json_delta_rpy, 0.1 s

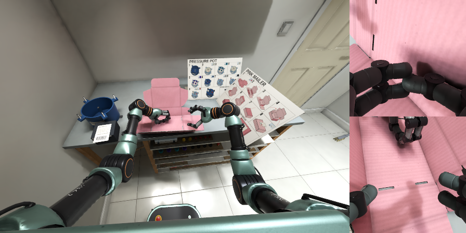R 588 -121 893, 38 70 -61, 92 -22 32, 67, tips 0 -43 142, 12 41 143, -12 42 143. L 646 17 818, 19 -68 -71, -18 69 -70, 0, tips 0 3 127, 12 -4 130, -12 -5 130. Base. Head -3 48. Camera 127 -5 1422, 67 -3 -74, -5 -100 0

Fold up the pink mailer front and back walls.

{"right": {"position": {"x": 10.2, "y": -13.6, "z": -3.2}, "rotation": {"roll": -2.2, "pitch": 4.7, "yaw": -0.3}}, "left": {"middle": {"middle_x": 0.0, "middle_y": 1.2, "middle_z": 0.8}}}
